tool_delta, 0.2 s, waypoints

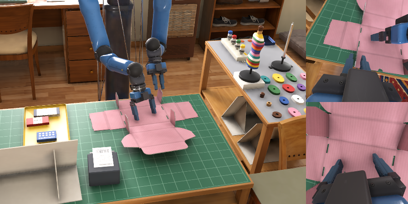R 36 1171 1580, 27 89 -36, -80 0 -60, 93. L 102 1116 1745, 20 75 -63, -96 0 -29, 24. Base. Camera 1190, 4 57 82, 100 -6 0

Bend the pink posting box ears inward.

R496503510500498499501 L485500519500498500500 B499500500
